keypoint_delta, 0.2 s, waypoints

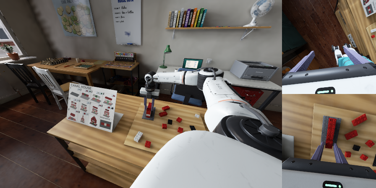R 61 491 552, 0 100 0, 97 0 -24, 41. L -386 104 -96, 0 100 0, 65 0 76, 128. Base. Head -49 33. Camera 598, 0 55 84, 100 0 0

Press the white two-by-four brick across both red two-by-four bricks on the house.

R499493498500500500500500500 L500500500 B500500500 E501500
